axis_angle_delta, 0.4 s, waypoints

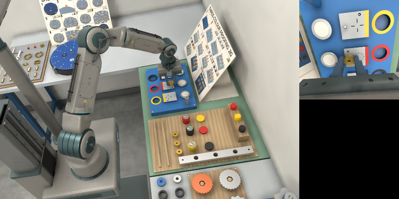R 461 378 45, 0 1 -100, -100 2 0, 25. Base. Camera 400 -576 1037, -4 66 -75, 99 -10 -14

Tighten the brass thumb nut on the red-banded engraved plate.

position: 0.0 -0.1 -0.1; rotation: -0.01 0.00 1.00 30.8; gripper: 4.0
base: 0.0 0.0 0.0
